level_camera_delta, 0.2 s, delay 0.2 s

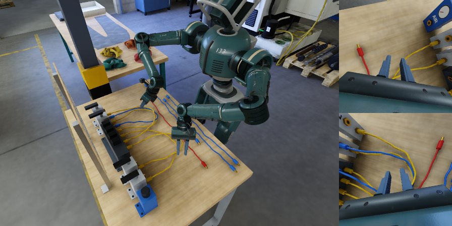R -177 773 869, -47 87 15, 43 7 90, 25. L 41 773 519, -8 86 -50, -100 -8 1, 25. Base. Camera 870, -2 70 71, 100 2 0

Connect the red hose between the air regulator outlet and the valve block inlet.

R510510579505535497500 L552510508501467495500
